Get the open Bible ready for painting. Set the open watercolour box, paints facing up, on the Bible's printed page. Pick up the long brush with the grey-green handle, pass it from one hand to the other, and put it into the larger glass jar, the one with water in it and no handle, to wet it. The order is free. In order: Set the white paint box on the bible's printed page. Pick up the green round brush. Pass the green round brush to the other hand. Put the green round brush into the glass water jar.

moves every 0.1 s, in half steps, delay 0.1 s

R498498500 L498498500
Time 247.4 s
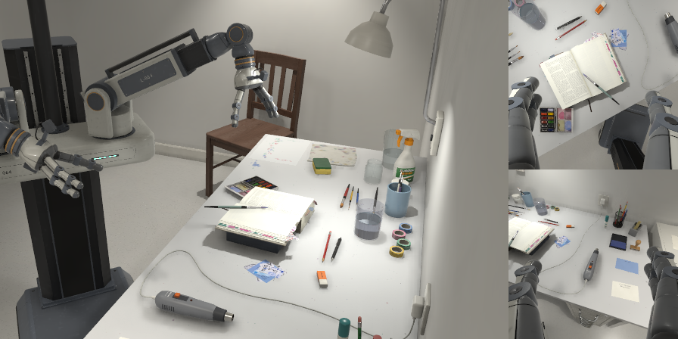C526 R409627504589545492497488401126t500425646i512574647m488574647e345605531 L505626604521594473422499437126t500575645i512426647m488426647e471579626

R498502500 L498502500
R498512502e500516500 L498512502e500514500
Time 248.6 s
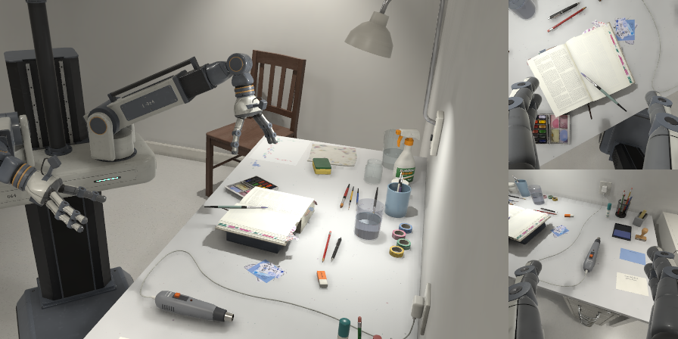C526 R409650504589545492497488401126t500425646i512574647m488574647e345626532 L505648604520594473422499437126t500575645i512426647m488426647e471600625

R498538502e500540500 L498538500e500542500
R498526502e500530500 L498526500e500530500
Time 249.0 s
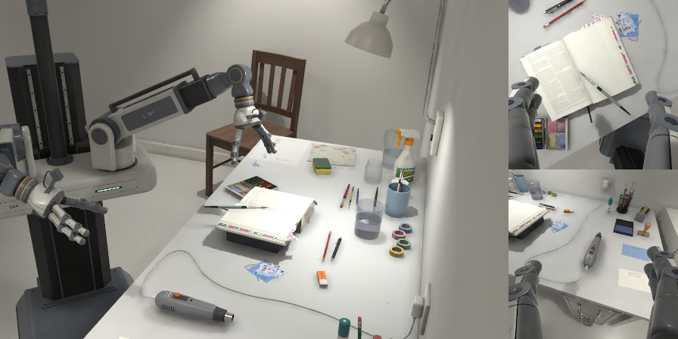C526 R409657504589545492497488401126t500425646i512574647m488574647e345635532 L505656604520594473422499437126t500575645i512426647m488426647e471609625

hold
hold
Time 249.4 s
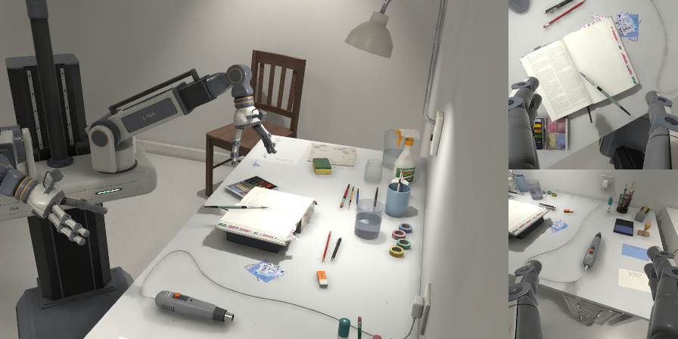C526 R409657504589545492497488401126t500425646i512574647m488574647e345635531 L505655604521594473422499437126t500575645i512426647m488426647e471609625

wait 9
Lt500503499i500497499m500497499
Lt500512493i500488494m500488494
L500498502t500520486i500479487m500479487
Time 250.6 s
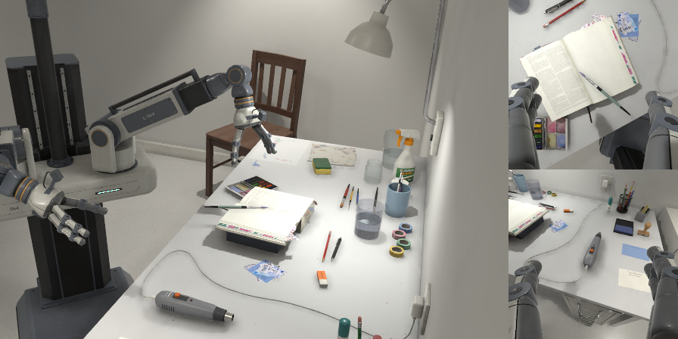C526 R409657504589545492497488401126t500425646i512574647m488574647e345635531 L505656604520594473422499437126t500576645i512425646m488425646e471609625

Lt500523482i500476484m500476484
Lt500517486i500482487m500482487
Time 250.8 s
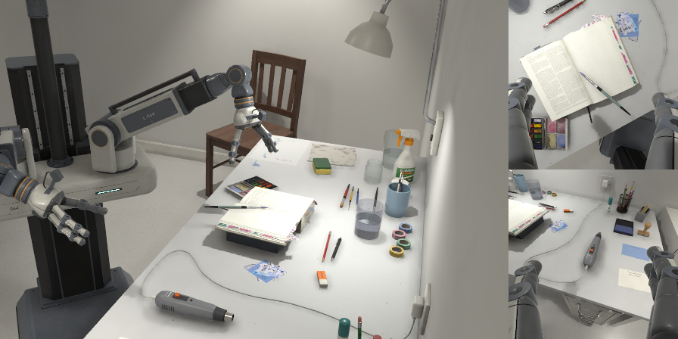C526 R409657504589545492497488401126t500425646i512574647m488574647e345635531 L505656604520594473422499437126t500586639i512415641m488415641e471609625

Lt500508492
hold
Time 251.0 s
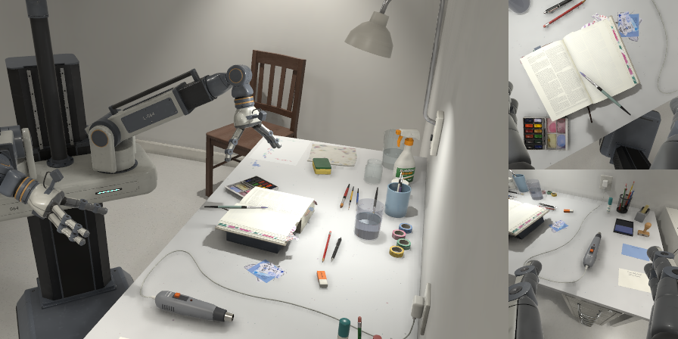C526 R409657504589545492497488401126t500425646i512574647m488574647e345635531 L505656604520594473422499437126t500600628i512401632m488401632e471609626

Li500499499m500499499
R500498502t500502500i500498500m500498500 Lt500498502i500503502m500503502
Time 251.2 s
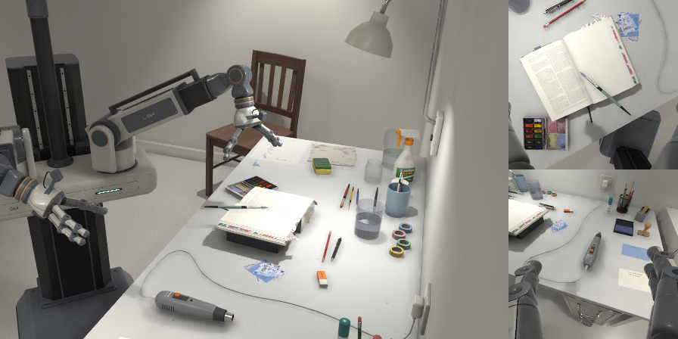C526 R409657504589545492497488401126t500425646i512574647m488574647e345635531 L505656604520594473422499437126t500601626i512398629m488398629e471609626

R505500510502500502500t500511500i500489500m500489500 L497500508500496500500t500490509i500512507m500512507
R514502523504498506500t500512500i500488500m500488500 L499506516500490500500t500488510i500513508m500513508
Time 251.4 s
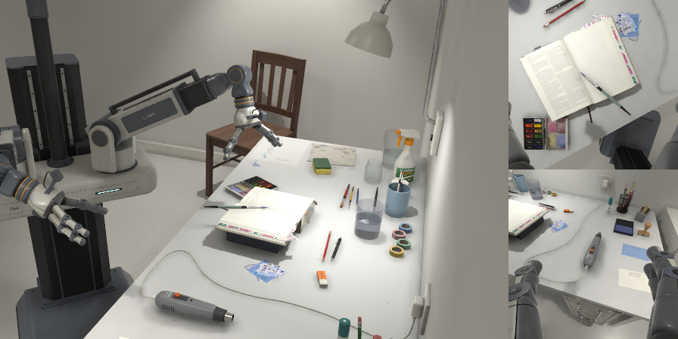C526 R409657504589545492497488401126t500427646i512572647m488572647e345635531 L505656604521594473423499437126t500600627i512400630m488400630e471609626

R527502540505498510500t500510499i500489499m500489499 L500512528500480502500t500488510i500512508m500512508
R538504553507496517500t500507499i500490499m500490499 L501516538502472502500t500489509i500511508m500511508
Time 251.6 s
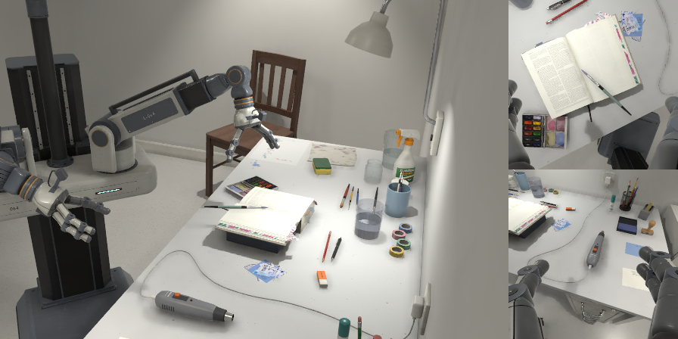C526 R411658508587548493498490401109t500436646i512562647m488562647e346635533 L505657606522594474426499433126t500592634i512409636m488409636e470610626

R547508566508496521500t500506500i500489500m500489500 L502518548502468502500t500498501i500504502m500504502
R553508574512496523500t500506500i500488500m500488500 L502520552502464504500t500497502i500503502m500503502
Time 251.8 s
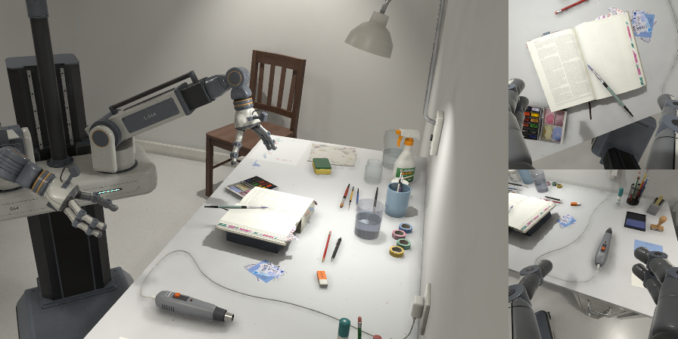C526 R416659514584554496500492400099t500440645i512556646m488556646e351633536 L505659611523595477434498425126t500586639i512415640m488415640e469612628

R556508580512494523500t500506500i500487498m500487498 L502522554502462504500t500493503i500504502m500504502
R558508579512494523500t500508500i500488493m500488493 L502522552502464502500t500484507i500511505m500511505
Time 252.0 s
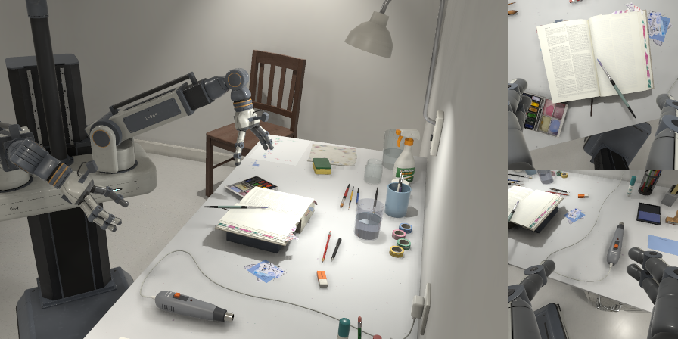C526 R422660522579562500502497400088t500444646i512549647m488549647e358631541 L505661617525595481445497416126t500585639i512416640m488416640e468613631

R556510578512494523500t500508500i500487487m500487487 L502522552502464502500t500500501i500501501m500501501
R556510578512494523500t500509499i500488487m500488487 L502522552502462504500t500500501i500502501m500502501
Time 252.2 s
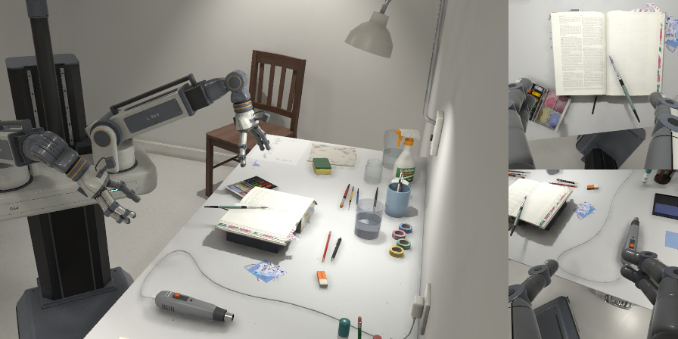C526 R428662531573568504504502400074t500448646i512540642m488540642e365628545 L506664623526595485457497410126t500576644i512422643m488422643e468616634

R558510579512496523500t500509495i500489491m500489491 L502522554502462504500t500506498i500497499m500497499
R558510579512496523500t500510491i500490496m500490496 L502522554502462502500
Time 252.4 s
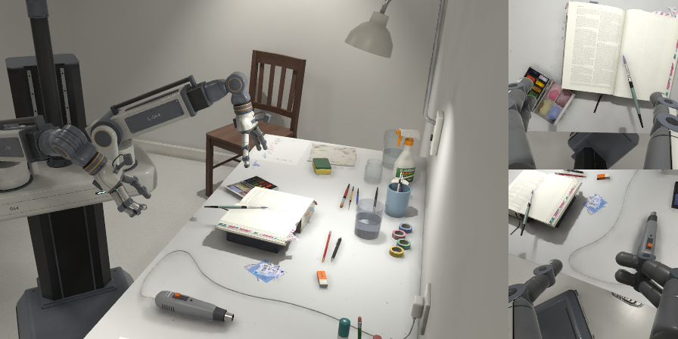C526 R434663540566574509506507400060t500454645i512531633m488531633e373627549 L506667628526596489471497404126t500580643i512420643m488420643e467618637

R556510580512494523500t500510488i500492499m500492499 L502522554502462502500
R556510578512494523500t500511489 L502522552502464502500
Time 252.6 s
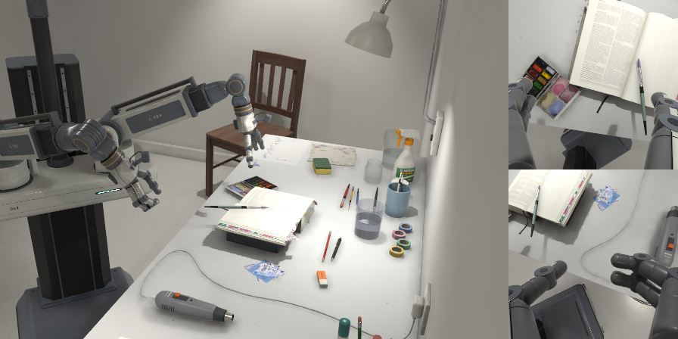C526 R441665549559579513506511401047t500461639i512526631m488526631e382625554 L507670634527596493485497401126t500582642i512419643m488419643e467620640

R556510578512494525500t500509493 L502524552502464504500
R556510578512494525500t500507497 L502524552502462504500
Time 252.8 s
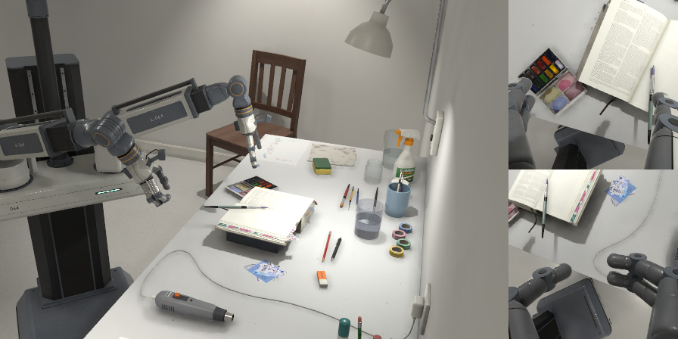C526 R447666557552584518507516402037t500468631i512523631m488523631e392623558 L507673640526596497498497400126t500582642i512419643m488419643e467622642

R556516576512496523500t500506499 L502528552504462502500
R557524574512496523500t500505500 L502532550502464502500
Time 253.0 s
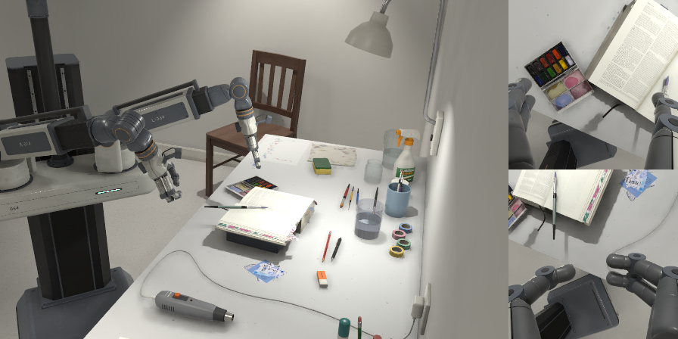C526 R453668566543587522507521403033t500472630i512522631m488522631e402622562 L507676646525597501513498401126t500582642i512419643m488419643e468624645

R553536572512494523500t500504500 L500538548502464504500
R549544570514494523500 L503546546502462504500
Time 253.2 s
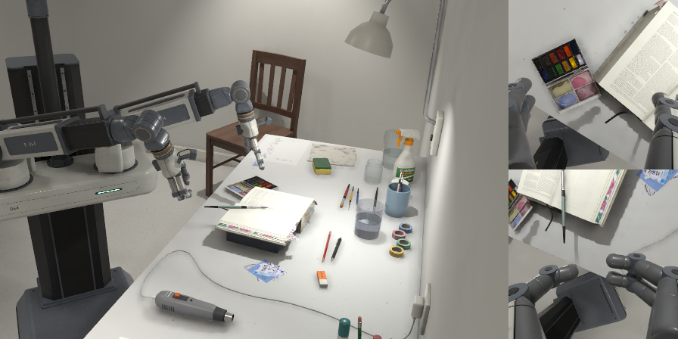C526 R459671575534590527506526404029t500475630i512522631m488522631e412623566 L508680652523597504526498404126t500582642i512419643m488419643e469627648

R545554564514496523500 L503554542502462502500
R544560559512496521500 L501562540502464502500
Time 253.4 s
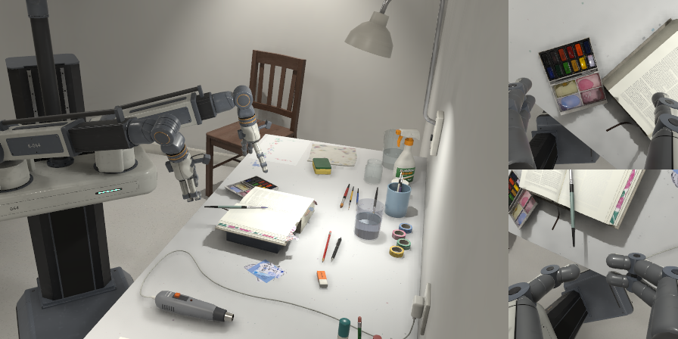C526 R464676582526591532505532405028t500477630i512522631m488522631e422626569 L508685657521597508540499408126t500582642i512419643m488419643e471631650

R536558551511496519500 L501562538502466504500
R531552542509496517500 L501558534502470502500
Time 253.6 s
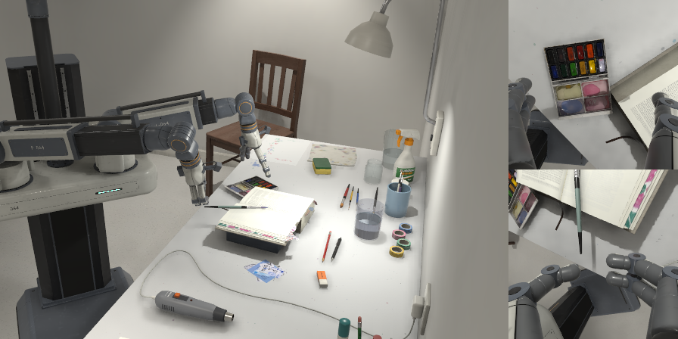C526 R468684589518592536504536407028t500477630i512522631m488522631e432631572 L508693661518598511552500415126t500582642i512419643m488419643e472636652

R522540532507496513500 L500544526502476502500
R514526521505498508500 L499528516502484502500
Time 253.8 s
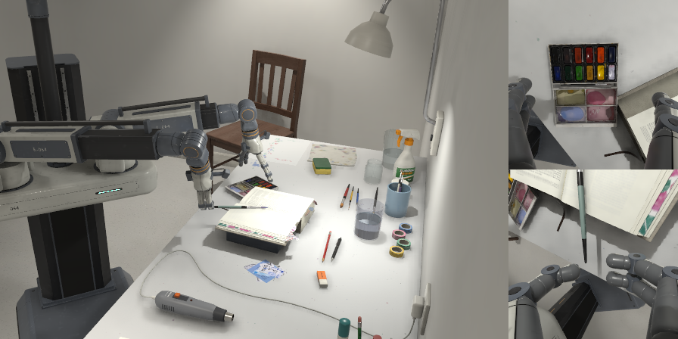C526 R472689593511591539503539408028t500477630i512522631m488522631e439636575 L509699665516598513561501421126t500582642i512419643m488419643e474641654

R507510511 L497512508502492500500
R502502504
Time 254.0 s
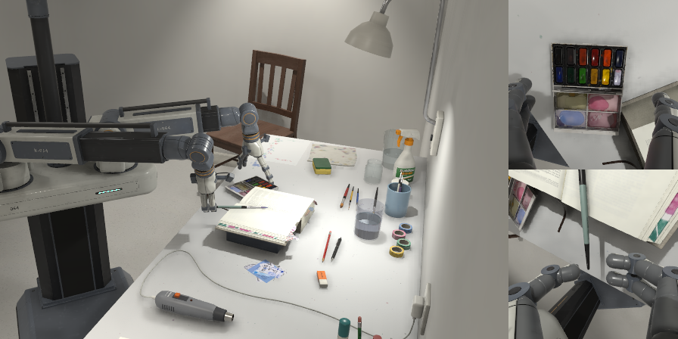C526 R473692595509591541503541409028t500477630i512522631m488522631e443639576 L509702666514598515565502424126t500582642i512419643m488419643e475644655

R498498500500500500500
hold
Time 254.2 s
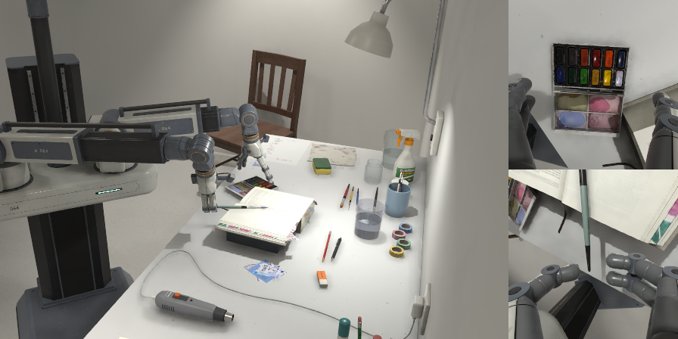C526 R473692595509591541503541409028t500477630i512522631m488522631e443640576 L508702667515598515565502424126t500582642i512419643m488419643e475645655

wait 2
R496496500
R496494500 L498494500
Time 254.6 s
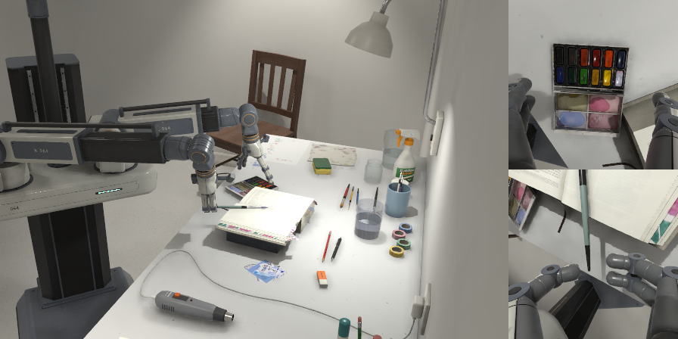C526 R473692595508591541503541409028t500477630i512522631m488522631e444640576 L508702667515598515565502424126t500582642i512419643m488419643e475645655

hold
hold
